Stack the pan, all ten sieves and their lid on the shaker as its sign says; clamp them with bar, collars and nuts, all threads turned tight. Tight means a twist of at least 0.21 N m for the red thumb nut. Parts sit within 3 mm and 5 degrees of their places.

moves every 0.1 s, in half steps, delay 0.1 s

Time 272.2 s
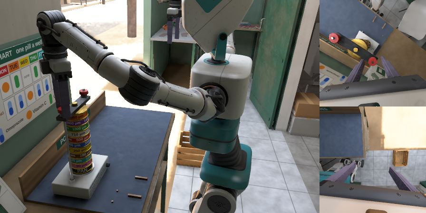C525 R518578641500600500532500595128e585545635 L427594444500600500553500415064e489559414

L546448514500486500500e537454498
L582462520500474500500e554466470
L602478521500468500500e560480457
L607486524500466500500e558488459
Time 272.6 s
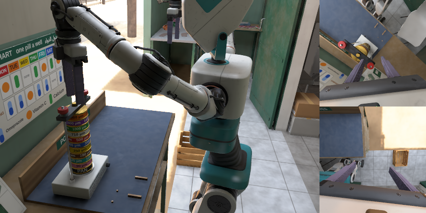C525 R519578641500600500532500595128e585545635 L439584447499600500564500423064e495551414

L605490526500466498500e553492464
L599490525502468498500e547492471
L580492520502474498500e538494480
L556494516501482496500
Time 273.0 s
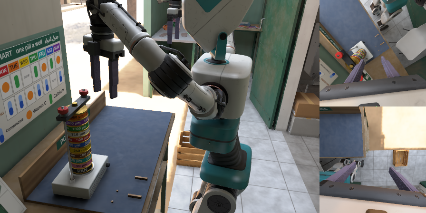C525 R519578641500600500532500595128e585545635 L461582452498600500581501441064e507549405

L529498509501490496500
hold
hold
hold
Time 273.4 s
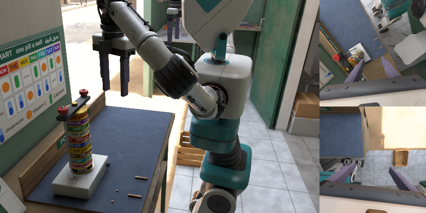C525 R518578641500600500532500595128e585545635 L466581454500600500584500446064e511549404

hold
hold
hold
hold
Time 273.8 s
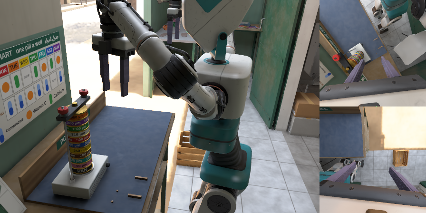C525 R519578641500600500532500595128e585545635 L466581454500600500584500446064e510549404

hold
hold
hold
hold
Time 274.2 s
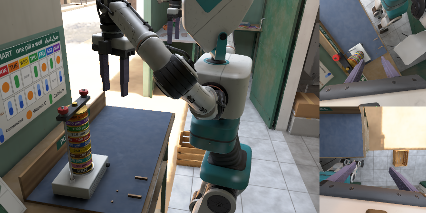C525 R519578641500600500532500595128e585545635 L466581454500600500584500446064e510549404

done
